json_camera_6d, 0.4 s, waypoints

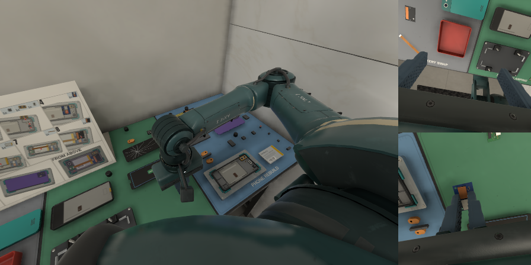R -49 151 427, 0 70 71, -85 38 -37, 11. L -449 131 166, 0 71 71, 85 -37 37, 110. Base. Head -32 45. Camera 483, 0 -71 -71
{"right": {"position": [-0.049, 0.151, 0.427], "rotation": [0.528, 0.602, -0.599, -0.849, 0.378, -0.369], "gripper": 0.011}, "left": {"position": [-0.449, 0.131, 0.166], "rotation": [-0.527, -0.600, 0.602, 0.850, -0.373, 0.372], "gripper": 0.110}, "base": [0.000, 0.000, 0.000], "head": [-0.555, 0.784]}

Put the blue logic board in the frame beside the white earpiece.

{"right": {"position": [0.092, 0.091, 0.487], "rotation": [0.528, 0.597, -0.604, -0.849, 0.375, -0.372], "gripper": 0.009}, "left": {"position": [-0.449, 0.132, 0.165], "rotation": [-0.527, -0.600, 0.602, 0.850, -0.373, 0.373], "gripper": 0.110}, "base": [0.000, 0.000, 0.000], "head": [-0.552, 0.784]}
